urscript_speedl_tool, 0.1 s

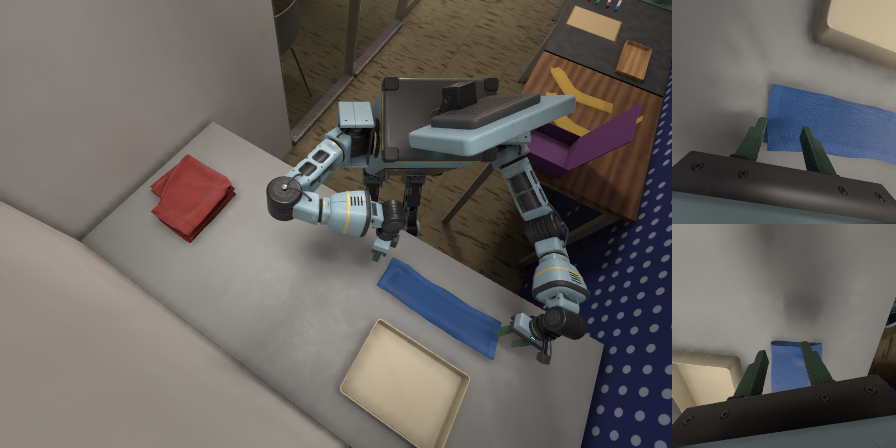R 181 973 355, -5 99 -16, 34 17 92, 46. L 593 1022 84, -23 97 -11, -82 -14 55, 47. Base. Camera 1907, 3 90 43, 100 -4 0

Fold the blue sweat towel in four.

speedl(in_tool([0.037, -0.066, 0.011, -0.08, 0.11, -0.56]), a=5) # right
rq_move(149) # right
speedl(in_tool([-0.005, -0.013, 0.032, -0.04, -0.13, -0.04]), a=5) # left
rq_move(146) # left
set_base([0.000, 0.000, 0.00])
